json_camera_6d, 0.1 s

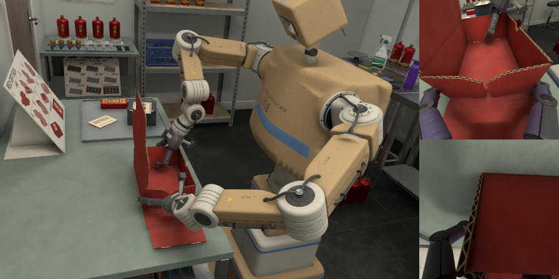R -191 86 1221, -57 78 25, 29 48 -82, 17, tips 0 -18 128, 0 16 128. L -120 177 1044, -33 2 94, 94 4 33, 126, tips 0 81 141, 0 -88 137. Base. Camera 685, 10 -88 -47
{"right": {"position": [-0.191, 0.086, 1.221], "rotation": [0.765, 0.399, 0.505, 0.292, 0.484, -0.825], "gripper": 0.017, "thumb": [0.000, -0.018, 0.128], "index": [0.000, 0.016, 0.128]}, "left": {"position": [-0.120, 0.177, 1.044], "rotation": [0.027, -0.999, 0.032, 0.942, 0.037, 0.333], "gripper": 0.126, "thumb": [0.000, 0.081, 0.141], "index": [0.000, -0.088, 0.137]}, "base": [0.000, 0.000, 0.000]}

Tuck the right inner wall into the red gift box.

{"right": {"position": [-0.193, 0.087, 1.222], "rotation": [0.765, 0.399, 0.505, 0.293, 0.482, -0.826], "gripper": 0.004, "thumb": [0.000, -0.012, 0.126], "index": [0.000, 0.008, 0.125]}, "left": {"position": [-0.121, 0.178, 1.045], "rotation": [0.031, -0.999, 0.033, 0.941, 0.040, 0.335], "gripper": 0.126, "thumb": [0.000, 0.056, 0.149], "index": [0.000, -0.053, 0.149]}, "base": [0.000, 0.000, 0.000]}
